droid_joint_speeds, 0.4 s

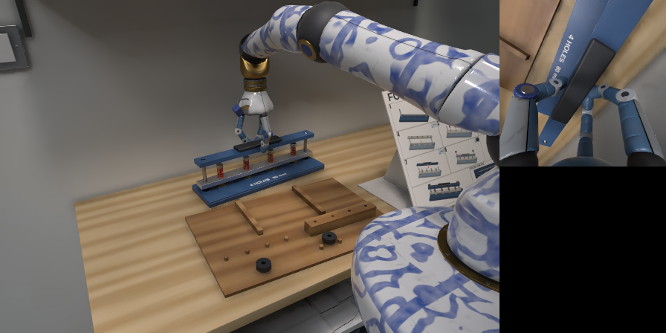R joints -14 70 -33 43 33 77 -12, 687 32 101, -5 3 -100, 100 4 -5, 25, tips 0 -34 147, 8 12 141, -4 12 141. Torso joints 568. Base. Camera -121 462 488, 80 -40 -44, -46 -89 -4

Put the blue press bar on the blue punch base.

[0.01, 0.05, 0.02, -0.02, 0.00, -0.04, 0.00, 0.93, 0.000, 0.000, 0.000, 0.000, 0.000, 0.000, 0.000, 0.000, 0.000, 0.000, 0.000, 0.000, 0.000]
